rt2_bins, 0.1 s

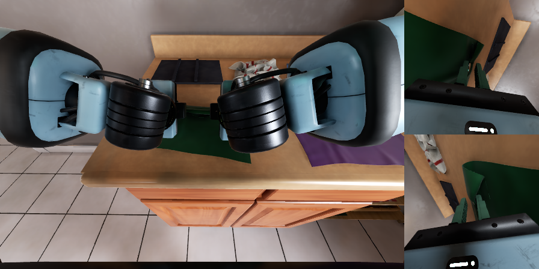R 529 -62 929, 81 -1 -58, -58 0 -81, 22. L 541 79 926, 83 -1 -56, 56 -3 83, 16. Base. Head 0 49. Camera 236 0 1159, 66 0 -75, 0 -100 0

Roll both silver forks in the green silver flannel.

0 126 128 129 128 128 126 197 126 128 128 128 128 128 211 128 128 128 128 128
